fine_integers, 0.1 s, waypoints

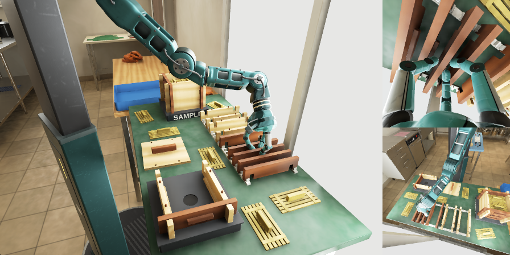R 393 -417 58, 0 1 -100, 44 90 1, 26, tips 0 -28 153, 15 9 152, -16 9 152. Base. Camera -263 -769 562, 58 64 -50, 73 -68 -2
39261,-41746,5787,7077,30601,105,2572,0,-2769,15260,1535,886,15225,-1564,903,15201,0,0,0

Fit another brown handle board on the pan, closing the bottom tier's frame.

39269,-41751,5883,7077,30617,-31,2209,0,-2265,15260,1080,634,15177,-1156,656,15202,-19,2,0
